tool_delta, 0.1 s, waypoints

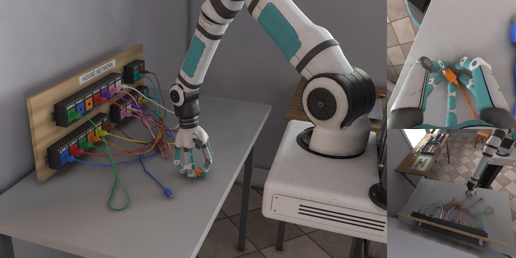R 28 689 1194, 18 97 -14, -75 23 62, 38, tips 0 -27 147, 26 -8 147, 15 21 146, -16 22 145, -25 -8 147. Base. Camera 707, 1 41 91, 100 -3 0

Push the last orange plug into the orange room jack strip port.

R500499494500500500507t500500500i500500500m504506503r497504503l500500500 B500500500
